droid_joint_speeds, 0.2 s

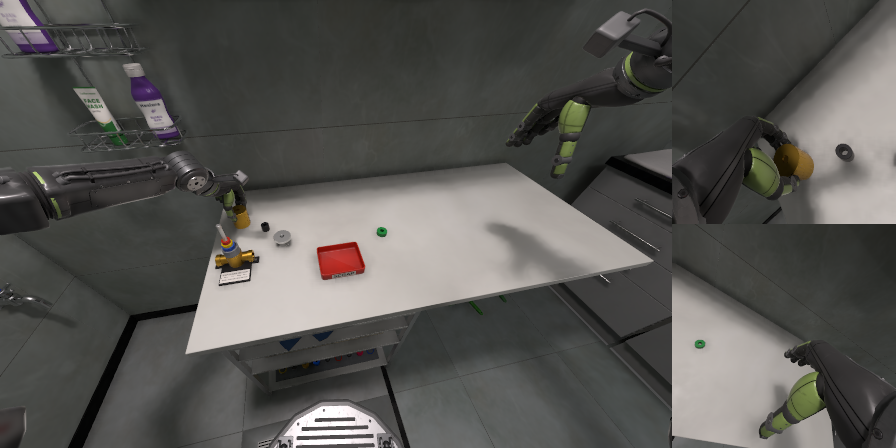R joints 100 66 -59 99 -99 98 -151, 475 -364 307, 0 0 -100, 100 0 0, 96, tips 15 -12 123, 21 106 124, 4 106 125, -13 107 122, -28 104 102. L joints 106 45 -121 82 77 -43 46, 625 283 57, 0 1 -100, -100 2 0, 40, tips 15 -17 125, 24 -73 125, 7 -71 125, -10 -42 56, -22 -42 51. Torso joints 305. Camera 106 -2 494, 72 -1 -69, -2 -100 0

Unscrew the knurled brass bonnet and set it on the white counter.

[0.00, 0.00, 0.00, -0.01, 0.00, 0.00, 0.00, 0.00, 0.000, 0.000, 0.000, 0.000, 0.000, 0.000, 0.000, 0.000, 0.000, 0.000, 0.000, 0.000, 0.000, 0.000, 0.000, -0.06, -0.03, 0.00, -0.05, -0.02, 0.04, 0.00, 0.74, 0.000, 0.000, 0.000, 0.000, 0.000, 0.000, 0.000, 0.000, 0.000, 0.000, 0.000, 0.000, 0.000, 0.000, 0.000, 0.000]
